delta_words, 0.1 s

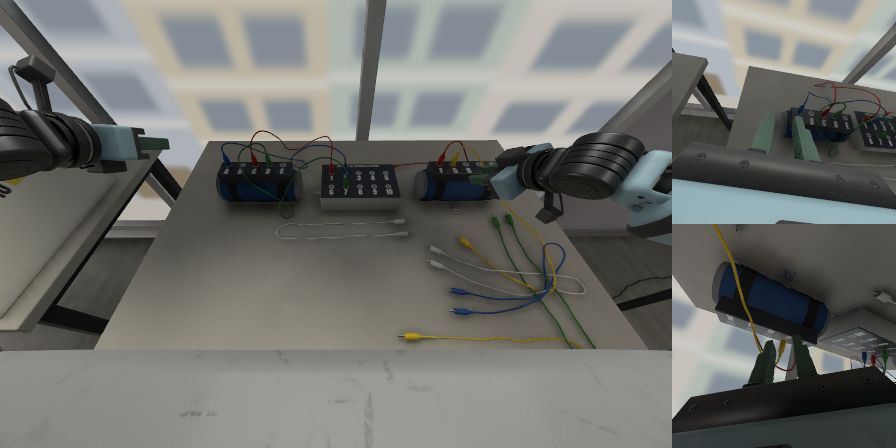R 335 352 395, -11 70 71, -80 36 -48, 25. L -350 257 377, 8 58 81, 100 0 -9, 25. Base. Head 0 54. Camera 1304, 0 81 59, 100 0 0

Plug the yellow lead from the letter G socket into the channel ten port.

R right 11 down 28 near 29 tipnear 10 cw 2 L down 1 tipaway 0 B500500500
